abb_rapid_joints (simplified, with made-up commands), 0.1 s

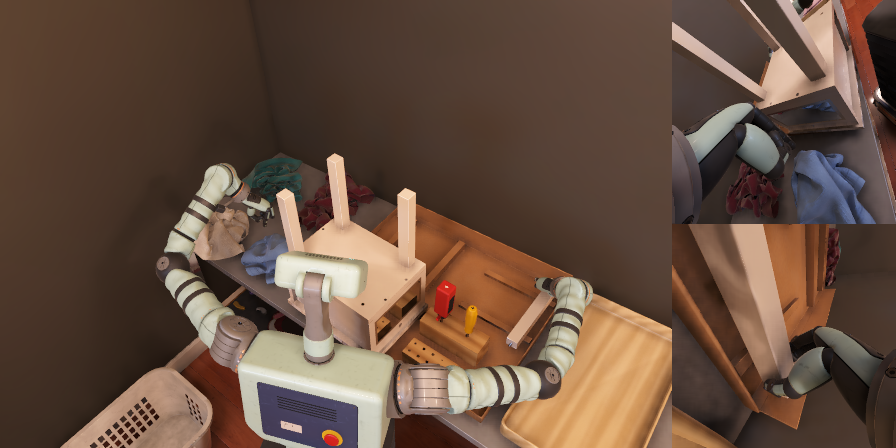R joints 44 65 -10 60 109 -65 -79, 651 -525 53, 54 -31 -78, 43 90 -7, 30, tips 13 17 104, 18 59 105, 3 59 105. L joints 76 81 -30 82 157 -115 -10, 533 334 281, -1 0 -100, -24 97 1, 0, tips 18 -37 67, 15 -39 104, 5 -37 62. Torso joints 150. Base. Camera -488 -314 1373, 67 27 -69, 29 -95 -9
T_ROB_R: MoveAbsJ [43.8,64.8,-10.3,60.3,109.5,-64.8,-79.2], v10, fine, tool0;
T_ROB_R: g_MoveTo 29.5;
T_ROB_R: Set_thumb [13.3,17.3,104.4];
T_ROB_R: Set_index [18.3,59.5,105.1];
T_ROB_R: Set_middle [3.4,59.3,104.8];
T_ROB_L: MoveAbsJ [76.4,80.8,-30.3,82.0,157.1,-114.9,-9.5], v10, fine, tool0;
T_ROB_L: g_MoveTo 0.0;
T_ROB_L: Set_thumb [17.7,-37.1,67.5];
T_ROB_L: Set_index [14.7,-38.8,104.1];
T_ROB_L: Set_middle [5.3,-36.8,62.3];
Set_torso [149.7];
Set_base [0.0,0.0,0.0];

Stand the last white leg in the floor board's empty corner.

T_ROB_R: MoveAbsJ [43.4,68.2,-10.1,64.6,110.9,-67.2,-73.7], v200, fine, tool0;
T_ROB_R: g_MoveTo 14.8;
T_ROB_R: Set_thumb [13.8,29.1,101.5];
T_ROB_R: Set_index [17.9,51.0,103.2];
T_ROB_R: Set_middle [3.4,55.2,103.8];
T_ROB_L: MoveAbsJ [76.3,80.8,-30.3,82.1,157.1,-114.9,-9.6], v10, fine, tool0;
T_ROB_L: Set_thumb [17.8,-37.3,67.1];
T_ROB_L: Set_index [14.0,-40.0,104.4];
T_ROB_L: Set_middle [4.4,-36.4,62.3];
Set_base [0.0,-0.2,0.0];
